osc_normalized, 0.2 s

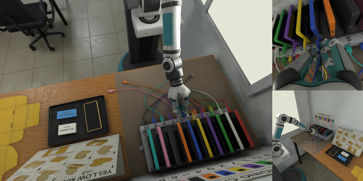R 746 20 917, 81 13 -58, -52 -30 -80, 0, tips 0 -6 150, 19 -5 145, 8 1 150, 1 9 150, -8 2 150. Base. Camera 866 -228 1599, -39 5 -92, 18 98 -2

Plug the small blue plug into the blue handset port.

[0.033, -0.008, -0.006, -0.035, -0.062, -0.010, 0.76, 0.000, 0.000, 0.000, 0.000, 0.000, 0.000, 0.000, 0.000, 0.000, 0.000, 0.000, 0.000, 0.000, 0.000, 0.000, 0.000, 0.000, 0.000]
